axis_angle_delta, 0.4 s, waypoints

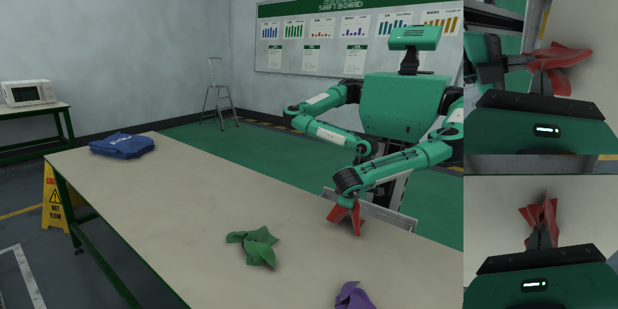R 551 18 902, 15 3 -99, -16 99 0, 4. L 618 26 927, -73 -10 -68, 67 9 -73, 2. Base. Camera 1563 296 1459, -67 -64 -37, -69 72 0

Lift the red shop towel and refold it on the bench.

right position: -0.7 0.0 3.7; rotation: -0.18 0.98 -0.08 4.8; gripper: 0.0
left position: -0.6 -0.1 3.3; rotation: -0.09 1.00 0.00 5.1; gripper: 0.1
base: 0.0 0.0 0.0
